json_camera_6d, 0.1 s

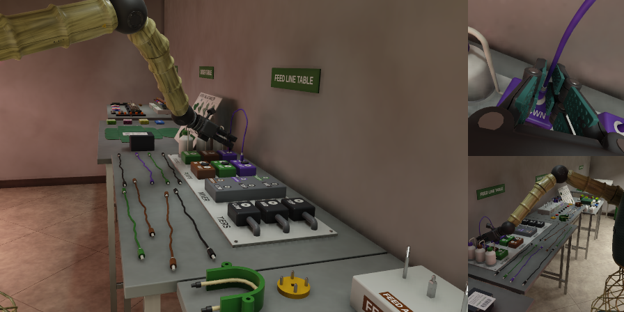R -17 -61 1568, 77 42 48, 43 21 -88, 11. Camera 378, 4 -97 -22
{"arm": {"position": [-0.017, -0.061, 1.568], "rotation": [0.468, -0.883, 0.020, 0.435, 0.211, -0.876], "gripper": 0.011}}

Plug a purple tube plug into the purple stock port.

{"arm": {"position": [-0.019, -0.045, 1.570], "rotation": [0.482, -0.875, 0.035, 0.439, 0.207, -0.874], "gripper": 0.006}}
